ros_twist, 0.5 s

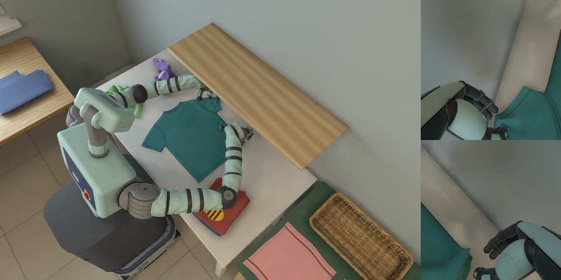R 675 -202 50, 0 0 -100, 100 0 0, 24, tips 13 21 104, 17 57 105, 3 57 105. L 738 93 52, 8 16 -98, -89 46 0, 23, tips 13 -21 104, 18 -57 105, 3 -58 105. Base. Camera 66 -651 1276, 34 39 -86, 76 -65 0

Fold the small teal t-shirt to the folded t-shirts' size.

right_twist: {linear: {x: -0.003, y: 0.022, z: -0.038}, angular: {x: 0.02, y: -0.03, z: 0.02}}
right_gripper: {position: 0.010}
right_thumb: {thumb_x: 0.000, thumb_y: 0.024, thumb_z: -0.005}
right_index: {index_x: -0.002, index_y: -0.017, index_z: -0.005}
right_middle: {middle_x: 0.000, middle_y: -0.009, middle_z: -0.002}
left_twist: {linear: {x: 0.025, y: -0.019, z: -0.041}, angular: {x: -0.12, y: 0.03, z: -0.04}}
left_gripper: {position: 0.018}
left_thumb: {thumb_x: 0.000, thumb_y: -0.004, thumb_z: -0.001}
left_index: {index_x: 0.001, index_y: 0.003, index_z: -0.001}
left_middle: {middle_x: 0.000, middle_y: 0.003, middle_z: 0.000}
cmd_vel: {linear: {x: 0.000, y: 0.000}, angular: {z: 0.000}}
